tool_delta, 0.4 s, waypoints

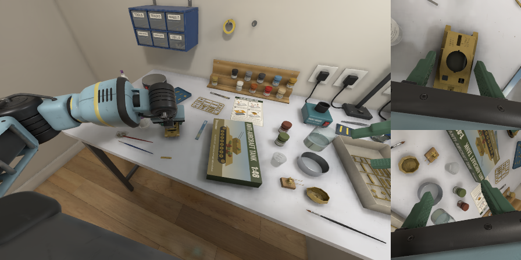R 362 232 168, -49 79 37, -67 -61 43, 78. L -99 388 413, -6 86 51, 99 1 11, 64. Base. Head 16 46. Camera 430, 0 72 69, 100 0 0

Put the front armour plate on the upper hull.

R500500500 L508500430500500500500
